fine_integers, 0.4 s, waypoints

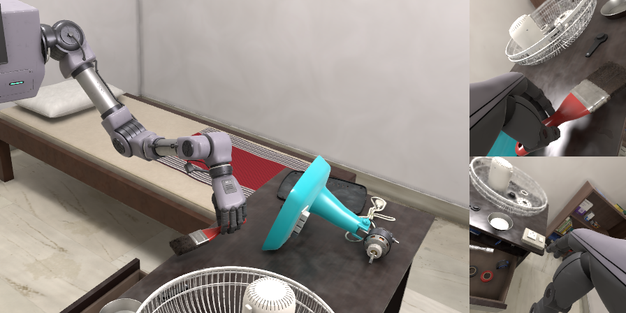R 481 -195 236, 0 0 -100, 100 0 0, 96, tips 15 -12 123, 26 105 124, 5 106 125, -16 106 122, -40 102 103. L 628 372 65, -1 5 -100, -95 30 2, 17, tips 16 -28 124, 22 -60 125, 5 -60 125, -12 -60 121, -30 -56 110. Base. Camera 1500 -409 854, -66 61 -44, 66 75 6
48111,-19486,23631,-22194,-22234,-58,9600,1502,-1203,12307,2592,10541,12444,500,10632,12533,-1610,10617,12175,-3972,10201,10319,62813,37187,6537,-18381,25172,686,1703,1583,-2787,12410,2159,-5984,12507,500,-5995,12520,-1195,-6022,12123,-2987,-5568,10952,0,0,0

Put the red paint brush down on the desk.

48133,-19489,23643,-22194,-22244,-50,9600,1499,-1201,12307,2592,10539,12445,500,10631,12533,-1610,10615,12175,-3972,10200,10320,62281,39936,3031,-21514,24183,-1560,255,1783,-5887,11209,1959,-4196,11726,500,-4966,12085,-1198,-5654,12044,-3006,-5560,10953,2,-6,-2
